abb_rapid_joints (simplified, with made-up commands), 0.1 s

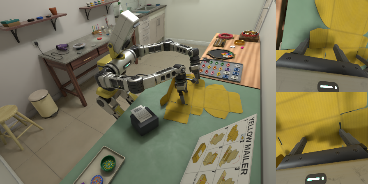R joints 101 12 -98 72 89 -79 55, 559 -26 17, 26 2 -96, 9 -100 0, 110. L joints 94 38 -87 75 94 -69 40, 608 170 32, 34 -30 -89, 0 -95 32, 81. Torso joints 236. Base. Camera 680 -802 672, -42 66 -62, 88 47 -10
T_ROB_R: MoveAbsJ [100.9,12.5,-97.8,72.3,89.4,-79.2,55.1], v10, fine, tool0;
T_ROB_R: g_MoveTo 109.8;
T_ROB_L: MoveAbsJ [94.0,37.7,-87.5,74.5,93.8,-68.8,39.9], v10, fine, tool0;
T_ROB_L: g_MoveTo 80.8;
Set_torso [235.8];
Set_base [0.0,0.0,0.0];

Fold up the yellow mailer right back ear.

T_ROB_R: MoveAbsJ [99.7,12.4,-98.4,71.9,89.2,-78.3,55.0], v80, fine, tool0;
T_ROB_R: g_MoveTo 110.0;
T_ROB_L: MoveAbsJ [95.5,35.9,-86.7,73.0,94.2,-70.6,40.5], v100, fine, tool0;
T_ROB_L: g_MoveTo 76.8;
Set_base [0.1,0.0,0.0];
